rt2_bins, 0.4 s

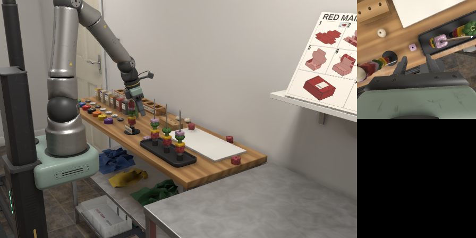R 419 93 1028, 26 -8 -96, -30 -96 0, 51. Base. Camera -402 -1340 1532, 55 77 -31, 81 -58 0

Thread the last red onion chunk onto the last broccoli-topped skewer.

0 126 142 122 133 151 214 138 128 128 128
